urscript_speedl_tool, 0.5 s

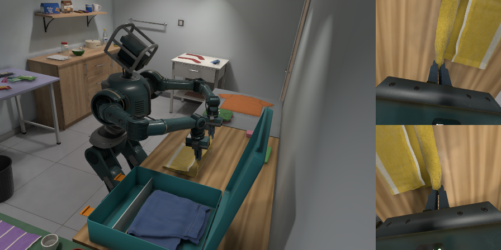R 119 748 1147, 13 99 6, 93 -10 -35, 5. L 202 750 1380, 6 99 -14, -93 10 35, 4. Base. Camera 1646, 4 45 89, 100 -9 0

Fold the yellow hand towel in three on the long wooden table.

speedl(in_tool([0.005, -0.106, -0.041, -0.21, 0.00, -0.02]), a=5) # right
rq_move(240) # right
speedl(in_tool([0.004, 0.110, -0.043, 0.21, 0.00, 0.02]), a=5) # left
rq_move(255) # left
set_base([0.000, 0.000, 0.000])
